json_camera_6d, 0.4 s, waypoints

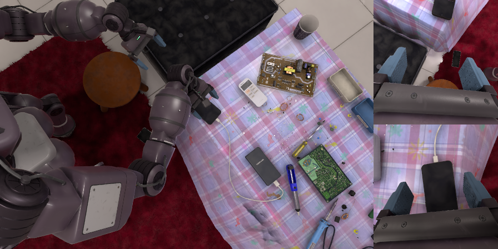R 69 -72 1012, 52 53 67, -65 76 -9, 90. L -122 -246 955, 58 51 64, -59 80 -11, 94. Camera 1058, 0 -13 -99
{"right": {"position": [0.069, -0.072, 1.012], "rotation": [0.556, 0.386, -0.736, -0.649, 0.755, -0.094], "gripper": 0.090}, "left": {"position": [-0.122, -0.246, 0.955], "rotation": [0.570, 0.312, -0.760, -0.585, 0.804, -0.109], "gripper": 0.094}}

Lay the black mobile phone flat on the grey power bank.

{"right": {"position": [0.069, -0.066, 1.055], "rotation": [0.558, 0.391, -0.732, -0.655, 0.749, -0.099], "gripper": 0.090}, "left": {"position": [-0.122, -0.246, 0.956], "rotation": [0.570, 0.312, -0.760, -0.585, 0.804, -0.109], "gripper": 0.094}}
